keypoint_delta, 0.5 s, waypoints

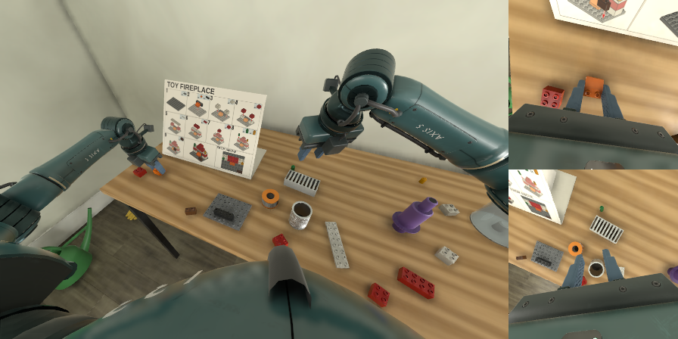R 139 279 333, -8 93 36, 98 0 21, 35. L -371 475 476, 9 98 18, 91 -1 -41, 31. Base. Camera 500, 0 71 71, 100 0 0

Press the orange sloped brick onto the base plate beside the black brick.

R500500500 L576452451450498533506493507 B500500500
